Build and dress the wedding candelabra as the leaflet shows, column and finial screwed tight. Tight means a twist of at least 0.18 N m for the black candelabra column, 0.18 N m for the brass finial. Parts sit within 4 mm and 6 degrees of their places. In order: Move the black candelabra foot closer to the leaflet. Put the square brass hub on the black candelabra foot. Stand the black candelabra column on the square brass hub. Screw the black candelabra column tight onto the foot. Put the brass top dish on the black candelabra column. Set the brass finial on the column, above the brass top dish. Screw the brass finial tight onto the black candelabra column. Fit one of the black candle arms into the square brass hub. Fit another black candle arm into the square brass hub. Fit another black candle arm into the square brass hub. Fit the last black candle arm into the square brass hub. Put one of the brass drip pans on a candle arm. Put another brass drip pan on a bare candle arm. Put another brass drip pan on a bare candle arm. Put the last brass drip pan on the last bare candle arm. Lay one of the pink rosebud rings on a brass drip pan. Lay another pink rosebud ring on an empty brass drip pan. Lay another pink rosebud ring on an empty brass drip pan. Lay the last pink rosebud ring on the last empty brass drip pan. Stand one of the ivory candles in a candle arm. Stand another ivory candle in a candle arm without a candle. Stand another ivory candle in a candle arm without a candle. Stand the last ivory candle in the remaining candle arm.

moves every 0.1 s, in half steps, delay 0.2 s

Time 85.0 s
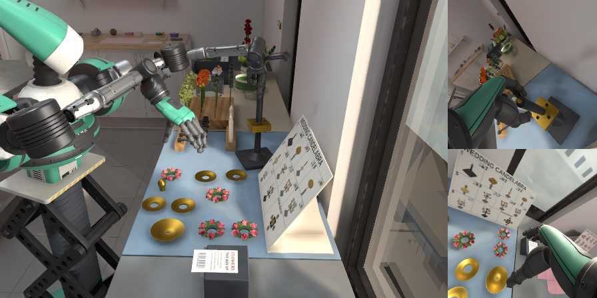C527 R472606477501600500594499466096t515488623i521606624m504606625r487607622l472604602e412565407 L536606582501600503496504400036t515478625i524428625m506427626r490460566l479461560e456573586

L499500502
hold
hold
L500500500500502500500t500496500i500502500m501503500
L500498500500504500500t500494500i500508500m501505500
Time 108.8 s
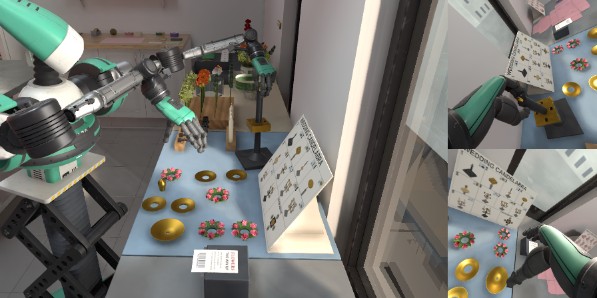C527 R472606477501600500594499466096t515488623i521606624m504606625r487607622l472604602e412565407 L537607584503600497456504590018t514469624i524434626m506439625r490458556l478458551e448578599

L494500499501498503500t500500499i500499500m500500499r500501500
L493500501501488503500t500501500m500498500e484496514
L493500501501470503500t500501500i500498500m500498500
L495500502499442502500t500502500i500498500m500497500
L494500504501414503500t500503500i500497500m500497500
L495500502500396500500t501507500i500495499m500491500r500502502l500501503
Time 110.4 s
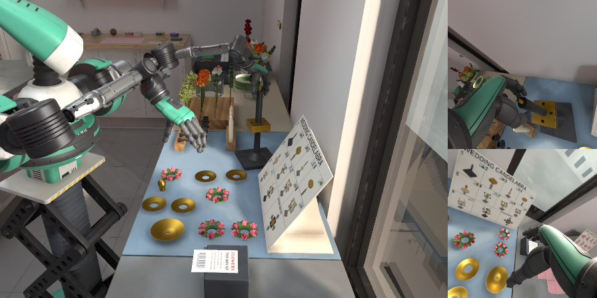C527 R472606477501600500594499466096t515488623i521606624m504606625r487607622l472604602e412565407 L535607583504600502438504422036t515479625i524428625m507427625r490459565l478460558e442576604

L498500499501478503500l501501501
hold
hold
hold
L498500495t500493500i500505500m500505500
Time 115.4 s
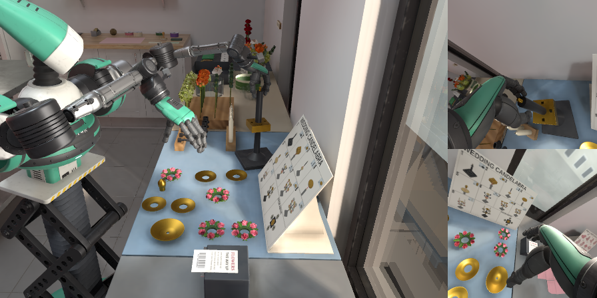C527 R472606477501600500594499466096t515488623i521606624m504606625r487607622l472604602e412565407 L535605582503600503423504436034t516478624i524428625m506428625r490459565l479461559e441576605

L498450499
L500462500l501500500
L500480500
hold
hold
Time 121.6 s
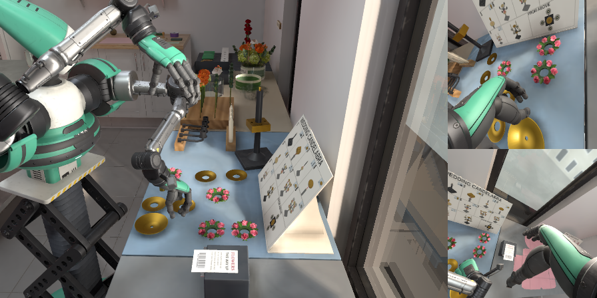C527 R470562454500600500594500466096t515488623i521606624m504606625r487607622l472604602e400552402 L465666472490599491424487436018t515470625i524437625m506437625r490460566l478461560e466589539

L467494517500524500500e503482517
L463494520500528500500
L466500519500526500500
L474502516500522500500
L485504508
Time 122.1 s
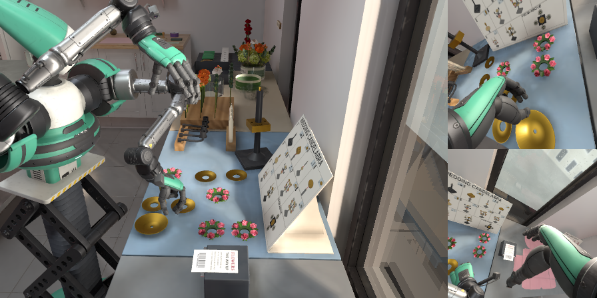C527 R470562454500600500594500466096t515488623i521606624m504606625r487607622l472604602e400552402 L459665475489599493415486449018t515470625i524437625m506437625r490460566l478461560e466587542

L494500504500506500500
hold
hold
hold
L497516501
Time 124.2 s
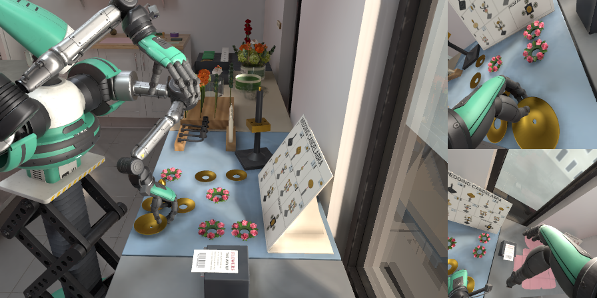C527 R470562454500600500594500466096t515488623i521606624m504606625r487607622l472604602e400552401 L453676477488599494410487459009t515464625i524440625m506441625r490460566l478461560e466592541

Lt500500499i499500500m500502500
Lt501492497i499503498m500503498r500500499l501500499
Lt502483493i498507497m500506496r500500497l501500497
Lt502477491i498511496m499509495
Lt502479491r500500497l501500497
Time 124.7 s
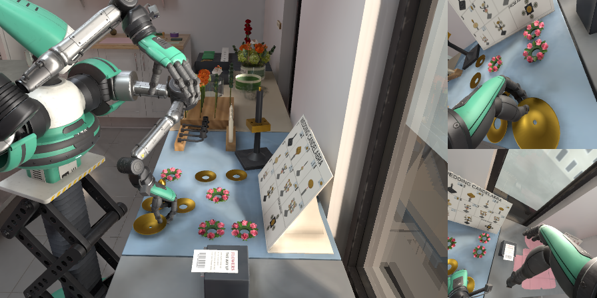C527 R470562454500600500594500466096t515488623i521606624m504606625r487607622l472604602e400552402 L453676477488599494410486459004t515462624i523442625m506443625r490460566l479461560e466592541

Lt502481492m499510495r500500497l501500497
Lt502483493i498511496
Lr500500497l500500498
Lr500500497l500500498
hold
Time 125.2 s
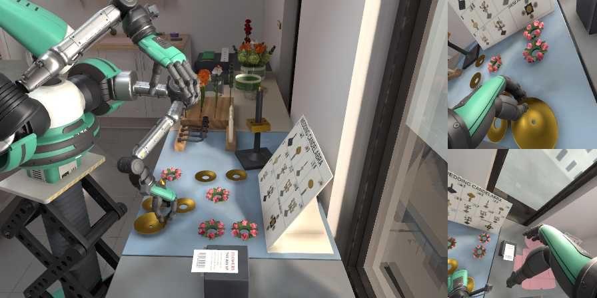C527 R470562454500600500594500466096t515488623i521606624m504606625r487607622l472604602e400552402 L453676477487599494410486459001t515459623i523443625m506443625r490460561l479461555e466592541

L500494500500500500500r500499497l500499498
L500480500499500502500
L501458503500500504500
L503434504498500508500i499510496m499510495r500499499l500499499
L502412501495498511500e502456537
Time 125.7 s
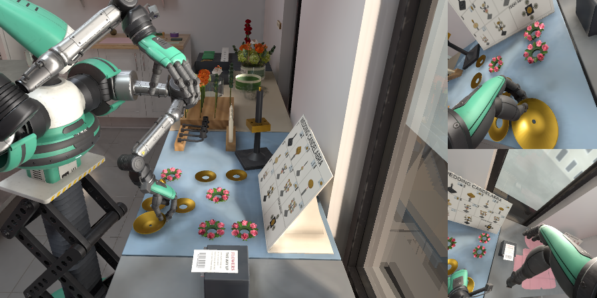C527 R470562454500600500594500466096t515488623i521606624m504606625r487607622l472604602e400552402 L452673477486599493410484459000t515458623i522444625m506444624r490459558l479460552e466591542

L503396504493498514500e499450542
L513396520493492514500t502483493i499507497m500506497r499499499l500499499e498454559
L533410547492482516500e493466588
L548422570492474516500
L555432583490472515500
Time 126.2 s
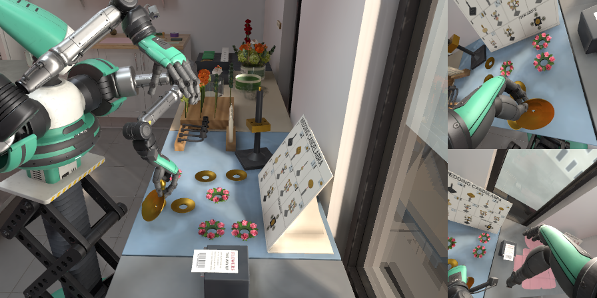C527 R470562454500600500594500466096t515488623i521606624m504606625r487607622l472604602e400552402 L454650480476596487414473456000t515459623i523446624m505447623r490458556l478459551e466581552

L555440587490470515500
L558442586488470514500
L558444586489470513500
L560446587489470513500
L559448589488470512500
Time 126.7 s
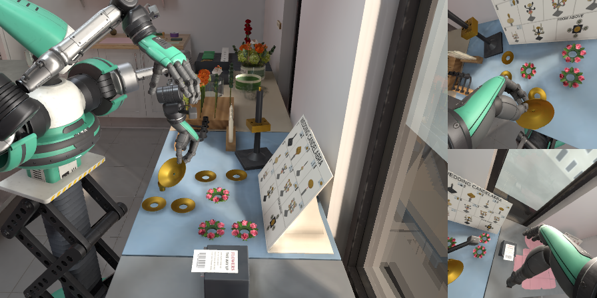C527 R470562454500600500594500466096t515488623i521606624m504606625r487607622l472604602e400552401 L468633500469590470433457439000t515458623i523446624m505447623r490458556l478458551e459578581

L559450589488470512500e450500567
L556450590488472512500
L557450588487472509500
L557450588485470508500
L557452588485470508500
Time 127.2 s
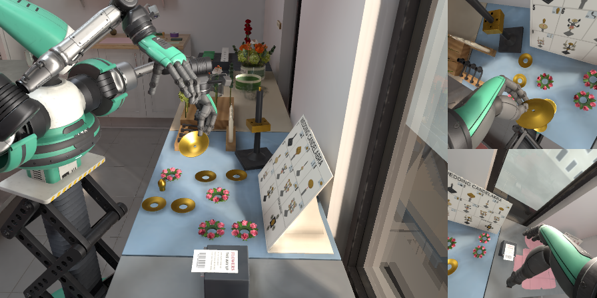C527 R470562454500600500594500466096t515488623i521606624m504606625r487607622l472604602e400552402 L483619523470582452456443430000t515458623i523446624m505447623r490458556l478458551e447579600

L556452590483470507500
L556454590484470505500t501482492m500505498r500499500
L556454590484470505500
L557454588485470504500
L557454588483470503500
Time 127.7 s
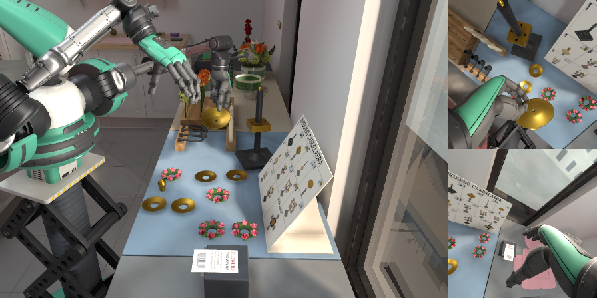C527 R470562454500600500594500466096t515488623i521606624m504606625r487607622l472604602e400552402 L500605548482571432482430431000t515458623i523446624m506446623r490457556l478458551e438581609

L557456588483470503500e496486498
L556458590482470500500e502484496
L556458590483470498500
L557462588483470498500
L558464586483470498500
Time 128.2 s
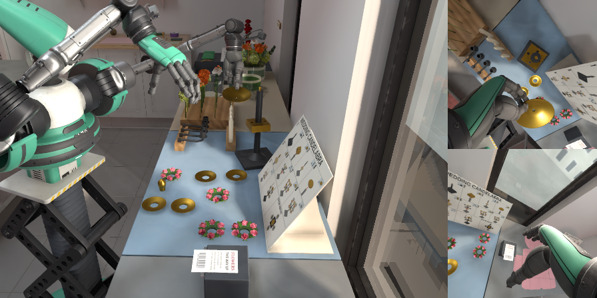C527 R470562454500600500594500466096t515488623i521606624m504606625r487607622l472604602e400552402 L514595569499560420499420440000t515458623i523446624m506446623r490457556l478458551e438579609

L553472582483472498500
L547486572486476497500
L534496548490482497500
L518498522
L505498503
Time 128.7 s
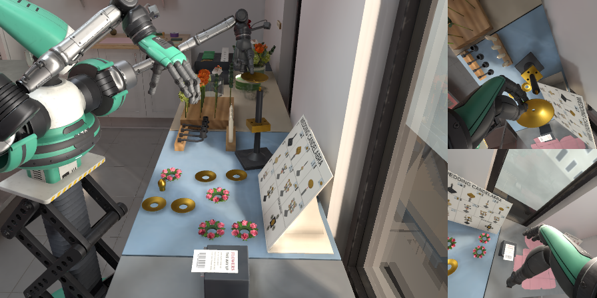C527 R470562454500600500594500466096t515488623i521606624m504606625r487607622l472604602e400552402 L528588590519548414511412453000t515458623i523446624m506446623r490457556l478458551e444575602

hold
hold
hold
hold
L505512507490500497500
L511524514481500497500
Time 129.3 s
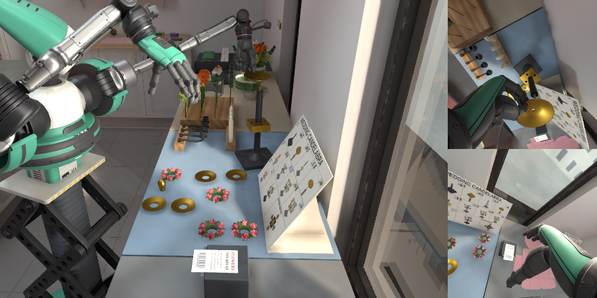C527 R470562454500600500594500466096t515488623i521606624m504606625r487607622l472604602e400552402 L530588591521548415511412454000t515458623i523446624m506446623r490457556l478458551e446574600

L514536520473498496500
L517538520472498498500
L513536515479500498500
L507526504489500499500
L501516498
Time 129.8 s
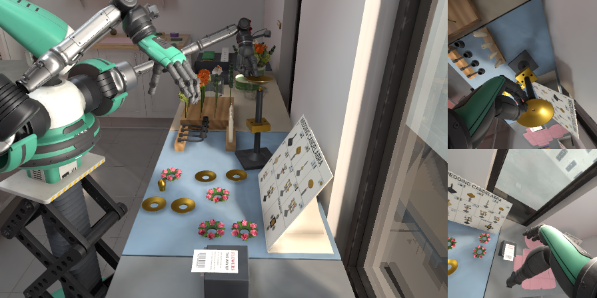C527 R470562454500600500594500466096t515488623i521606624m504606625r487607622l472604602e400552402 L532594595523533408510406469000t515458623i523446624m506446623r490457556l478458551e448576598

L498506499
L498502499
L497502496
L498502495
L498498495505500498500
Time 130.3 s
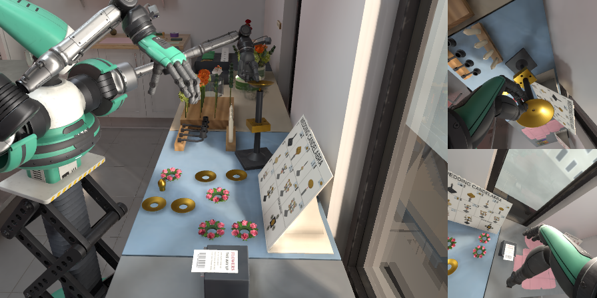C527 R470562454500600500594500466096t515488623i521606624m504606625r487607622l472604602e400552402 L533598595523528407509404473000t515458623i523446624m506446623r490457556l478458551e449579598

L500492496514500498500
L500488496523500498500
L499490497523500498500
L498492499520500496500
L500500500510500498500
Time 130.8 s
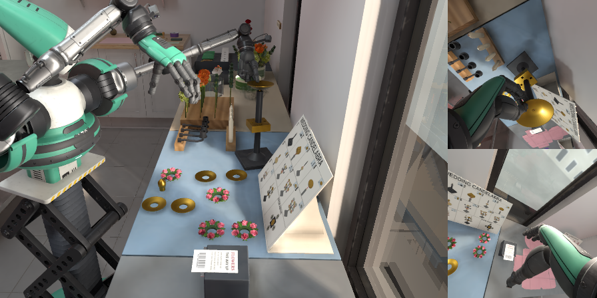C527 R470562454500600500594500466096t515488623i521606624m504606625r487607622l472604602e400552402 L533598594523537410508407464000t515458623i523446624m506446623r490457556l478458551e447578601

L500504500500500500500
hold
hold
hold
L498506499
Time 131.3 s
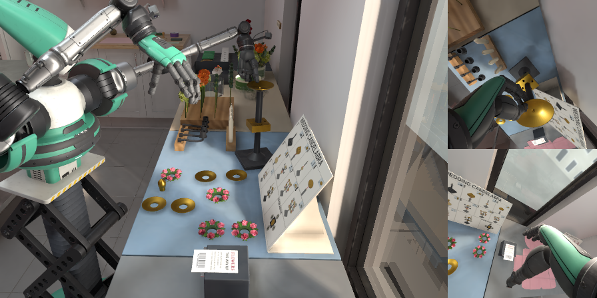C527 R470562454500600500594500466096t515488623i521606624m504606625r487607622l472604602e400552402 L533598594523543413508410457000t515458623i523446624m506446623r490457556l478458551e445579602

L500512500
hold
hold
hold
hold
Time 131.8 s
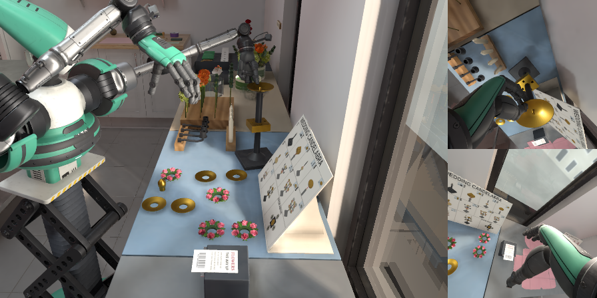C527 R470562454500600500594500466096t515488623i521606624m504606625r487607622l472604602e400552402 L533600594523543413507410457000t515458623i523446624m506446623r490457556l478458551e445579602

Lt500491497i499504499m500503499
Lt501500500i500501500m500501500
Lt500501500i500499500m500499500
L498500499t500501500i500498500m500498500
Lt500501500i500497500m500497500
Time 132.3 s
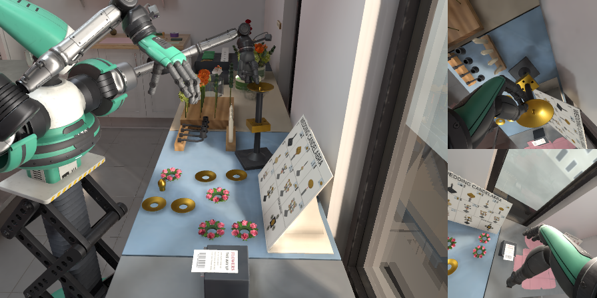C527 R470562454500600500594500466096t515488623i521606624m504606625r487607622l472604602e400552402 L533600594523543413507410457000t515460624i523446624m506446624r490457556l478458551e445579602

Lt500502500i500497500m500497500
Lt500510500i500490500m500490501r500501502l500501503
Lt500511500i500490501r500502506
Lt500510500m500492501r500501505l501502506
Ll501501504
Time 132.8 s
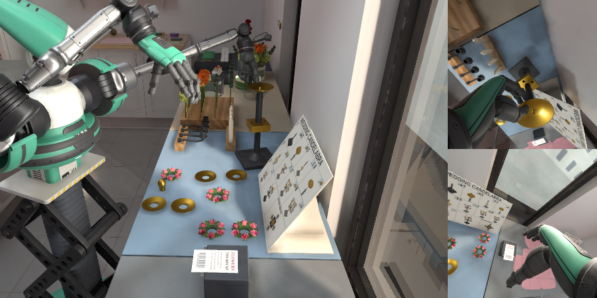C527 R470562454500600500594500466096t515488623i521606624m504606625r487607622l472604602e400552402 L533600594523543413507410457012t515466624i523439624m506439624r490458557l478459552e445579603

Lt500503501r500500502l500500503
Lr500500502l500500502
Lr500500502
Li501499500r500500502
Lr500500502l501500501
hold
Lr500501501l501500501
L498496508t500505499i500495500m500494500r500501501
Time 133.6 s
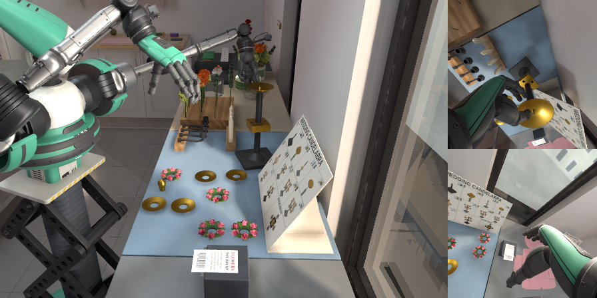C527 R470562454500600500594500466096t515488623i521606624m504606625r487607622l472604602e400552402 L533600594523543413507410457026t515474625i524432625m506433625r490459565l479460559e445579603

L497492521t500508499i500492500m500491500l500501501
L495476533501502498500t500507500
L494456539501504498500
L490446529504516491500
L487448505512536479500
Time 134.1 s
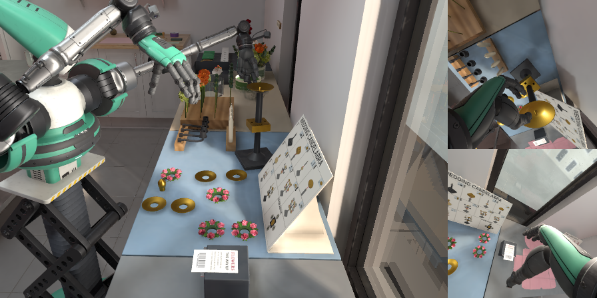C527 R470562454500600500594500466096t515488623i521606624m504606625r487607622l472604602e400552402 L532595601523543413506410457042t514481624i524425625m506425625r490460566l478461560e448575598

L486456488517552470500
L486462482518558469500
L486466482519558471500
L486468482519558471500
L485472481519558474500e492484503
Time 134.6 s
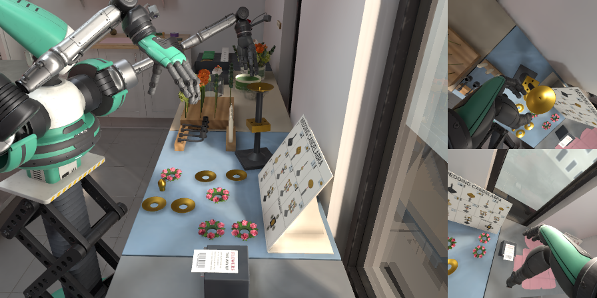C527 R470562454500600500594500466096t515488623i521606624m504606625r487607622l472604602e400552402 L528585599499551414471418451042t514482625i524425625m506424625r490460566l478461560e449570595

L485476481519558476500
L485478481520560477500
L485482481520560477500
L486484482521560479500
L486488482520562481500
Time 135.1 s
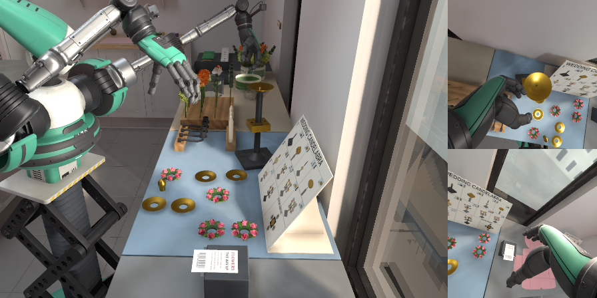C527 R470562454500600500594500466096t515488623i521606624m504606625r487607622l472604602e400552402 L524580595471569434431437465042t514482625i524425625m506424625r490460566l478461560e448566594

L488490479521562484500
L488492479521562484500
L490494480522562486500
L490498480521562488500
L494500477520562490500
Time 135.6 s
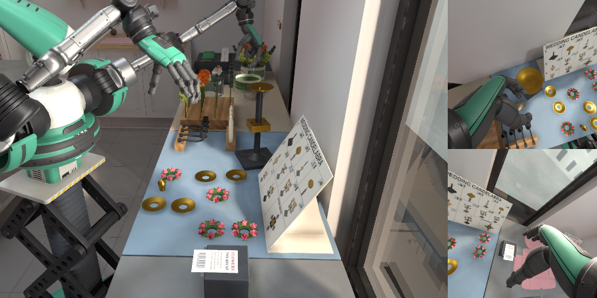C527 R470562454500600500594500466096t515488623i521606624m504606625r487607622l472604602e400552402 L520577591455585474411454503042t514482625i524425625m506424625r490460566l478461560e448565594

L494504477520562490500e499496502
L494506475521564493500
L494506475521564494500
L498510472520564496500
L499512470521564499500
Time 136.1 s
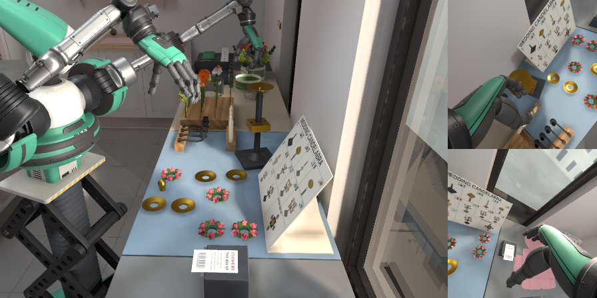C527 R470562454500600500594500466096t515488623i521606624m504606625r487607622l472604602e400552402 L518578587457590513419456539042t514482625i524425625m506424625r490460566l478461560e448565593

L497514470521564499500
L498516468520562501500
L499520466519562503500
L500522464520564505500e504500493
L499524462519564507500
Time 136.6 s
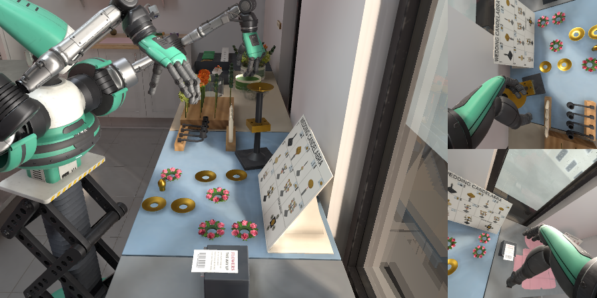C527 R470562454500600500594500466096t515488623i521606624m504606625r487607622l472604602e400552402 L519583580479583552455444570042t514482625i524424625m506424625r490460566l478461560e451567591

L497528461518564509500
L496532458517564511500
L494534457516564512500
L493536454515562514500
L492540454514562516500e508498488
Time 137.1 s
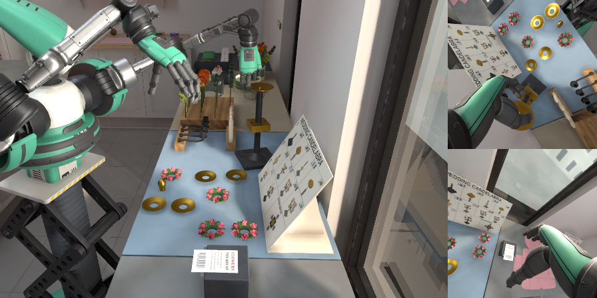C527 R470562454500600500594500466096t515488623i521606624m504606625r487607622l472604602e400552402 L519589571506573568499432573042t514482625i524425625m506424625r490460566l478461560e452568590

L488544452514562516500e504494491
L484546450514562518500e502492492
L482550451514562520500e503494490
L477552451514562522500e506496487
L473556451513560524500e506498487
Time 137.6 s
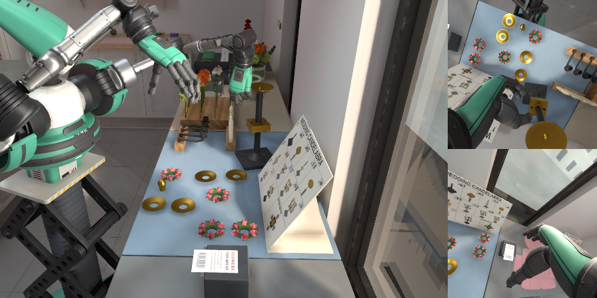C527 R470562454500600500594500466096t515488623i521606624m504606625r487607622l472604602e400552402 L518600559534566567546426550042t514482625i524424625m506424625r490460566l478461560e454568587

L469558449512560526500e507498486
L464562451510560525500e509504487
L458564453509560527500
L453564455510560529500
L449564455509558531500
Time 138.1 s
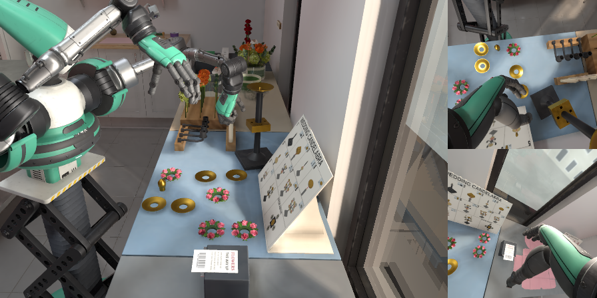C527 R470562454500600500594500466096t515488623i521606624m504606625r487607622l472604602e400552402 L511616545553569550577437507042t514482625i524424625m506424625r490460566l478461560e455567584

L442566458509558531500e508500484
L437566460507558532500e507494481
L431564464506558534500e508502484
L423564467507556535500
L418562471507556537500
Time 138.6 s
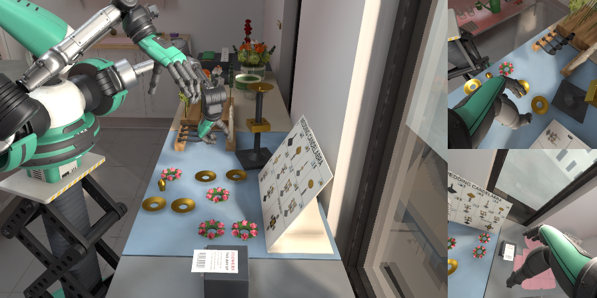C527 R470562454500600500594500466096t515488623i521606624m504606625r487607622l472604602e400552402 L496633533552581527582461458042t514482625i524424625m506424625r490460566l478461560e458569580

L416560477507556537500
L410558480504554538500
L405554485504554538500e511518483
L402548490503552539500e510518480
L399544493503552539500e510516480
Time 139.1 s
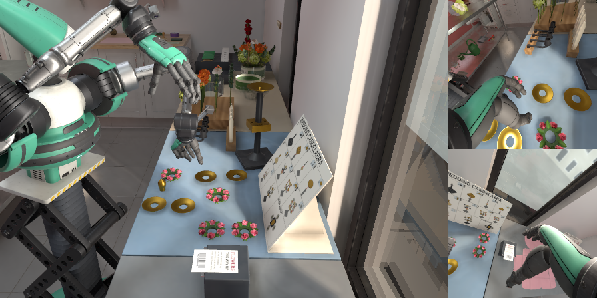C527 R470562454500600500594500466096t515488623i521606624m504606625r487607622l472604602e400552402 L473650526532594509559488420042t514482625i524424625m506424625r490460566l478461560e461575575

L402538499501548538500
L410528503501544534500
L433522505500530527500
L468510502500514513500
hold
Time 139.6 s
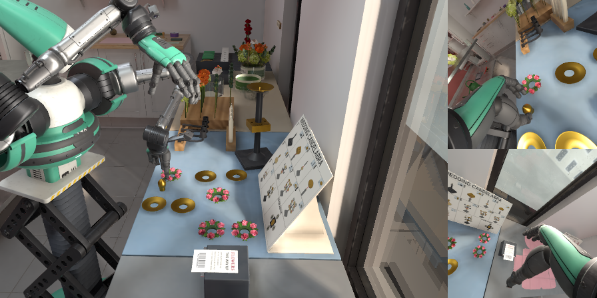C527 R470562454500600500594500466096t515488623i521606624m504606625r487607622l472604602e399552401 L446660525502600503519503402042t514482625i524424625m506424625r490460566l478461560e464581570

hold
L500498500
L500498500500500500500
hold
hold
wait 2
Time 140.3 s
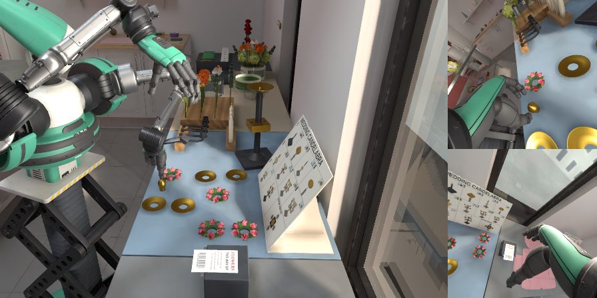C527 R470562454500600500594500466096t515488623i521606624m504606625r487607622l472604602e399552401 L445661525500600503517503402042t514482625i524424625m506424625r490460566l478461560e464581570

hold
L496516500
L493532501
L495542502
L497542501
L500538500e504514487
L500530500
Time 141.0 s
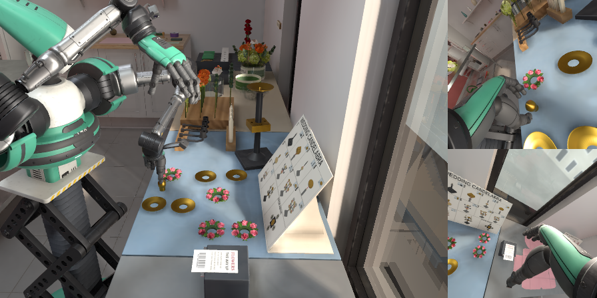C527 R470562454500600500594500466096t515488623i521606624m504606625r487607622l472604602e399552401 L444667525500600504517504402042t514482625i524424625m506424625r490460566l478461560e464585568

L500514500
hold
hold
L500500500
Lt501496500i500502500m500502500
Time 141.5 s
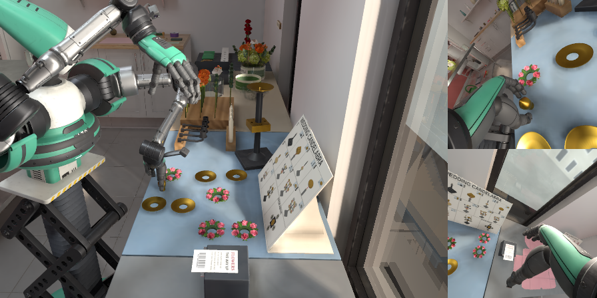C527 R470562454500600500594500466096t515488623i521606624m504606625r487607622l472604602e400552402 L444672525500600503517503402042t514482625i524424625m506424625r490460566l478461560e465586567

Lt501490500i500508500m500508500
Lt500488500i500512500m500511500
Lt500495500i500511500m500511500
Lt500496500i500505500m500504500
Lt501493498i499502499
Lt502478493i498507497m500505497r500500498l501499498
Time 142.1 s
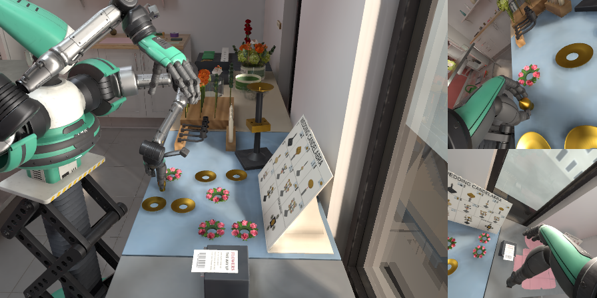C527 R470562454500600500594500466096t515488623i521606624m504606625r487607622l472604602e400552402 L444672525500600503517503402025t515474625i525435626m506435625r490460566l478461560e465586567

Lt504467487i497514495m500512494r500500497
Lt504467486i497517494m500515493l501500497
Lt504468486i497519494m500516493r500500497l501500497
Lr500500497
Ll500500498
